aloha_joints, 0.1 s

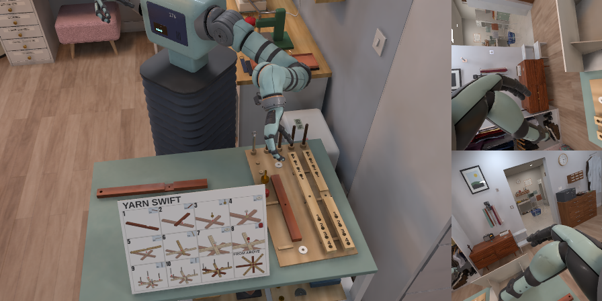R joints 102 56 -50 129 -134 68 -62, 342 72 596, -2 91 -41, 100 4 4, 81, tips 13 -10 103, 18 89 104, 3 90 105. L joints -4 72 37 103 72 -102 19, 353 672 373, -10 61 -78, -99 -16 0, 61, tips 13 -2 105, 20 -73 106, 5 -77 105. Torso joints 350. Base. Camera 1091 1012 1185, -56 -41 -72, -59 81 -1
[-0.074, 1.255, 0.646, 1.793, 1.261, -1.789, 0.327, 0.75, 0.013, -0.002, 0.105, 0.020, -0.073, 0.106, 0.005, -0.077, 0.105, 1.787, 0.971, -0.878, 2.248, -2.342, 1.185, -1.084, 1.00, 0.013, -0.010, 0.103, 0.018, 0.089, 0.104, 0.003, 0.090, 0.105, 0.350, 0.000, 0.000, 0.000]

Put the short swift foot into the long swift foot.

[-0.173, 1.129, 0.753, 1.795, 1.274, -1.658, 0.069, 0.54, 0.013, -0.011, 0.105, 0.020, -0.069, 0.106, 0.005, -0.068, 0.105, 1.787, 0.969, -0.880, 2.246, -2.343, 1.185, -1.085, 1.00, 0.013, -0.010, 0.103, 0.018, 0.089, 0.104, 0.003, 0.090, 0.105, 0.350, 0.000, 0.000, 0.000]
